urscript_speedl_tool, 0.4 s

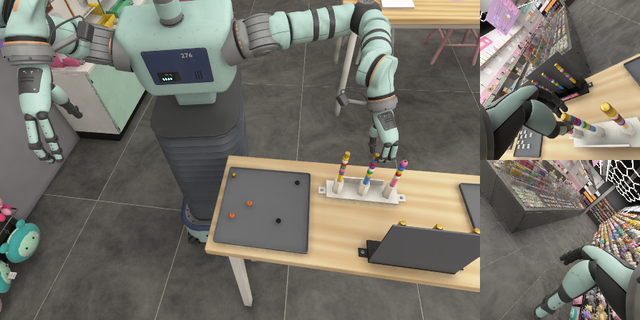R -323 341 348, 0 100 0, -3 0 -100, 81, tips 13 -10 103, 18 89 104, 3 90 105. L 286 603 474, 0 100 1, -34 -1 94, 16, tips 14 -25 104, 21 -54 105, 6 -53 105. Base. Camera 1592, -7 78 62, 100 9 0

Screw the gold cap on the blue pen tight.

speedl(in_tool([0.000, 0.000, 0.000, 0.00, 0.00, 0.00]), a=5) # right
rq_move(0) # right
set_thumb([0.000, 0.000, 0.000]) # right
set_index([0.000, 0.000, 0.000]) # right
set_middle([0.000, 0.000, 0.000]) # right
speedl(in_tool([0.003, -0.001, -0.002, -0.01, 0.03, -2.00]), a=5) # left
rq_move(209) # left
set_thumb([-0.002, -0.005, 0.000]) # left
set_index([-0.002, 0.005, 0.000]) # left
set_middle([0.000, 0.005, 0.000]) # left
set_base([0.000, 0.000, 0.000])
